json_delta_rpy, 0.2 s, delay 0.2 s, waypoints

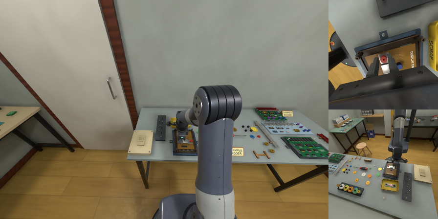R 478 54 852, 1 0 -100, 100 0 1, 27. Base. Camera 26 155 1504, 77 1 -64, 2 -100 0

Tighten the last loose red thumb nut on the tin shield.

{"arm": {"position": {"x": 0.4, "y": -0.2, "z": 0.2}, "rotation": {"roll": -0.5, "pitch": 0.2, "yaw": 51.1}}, "base": {"forward": 0.1, "left": 0.1, "turn_left": 0.0}}
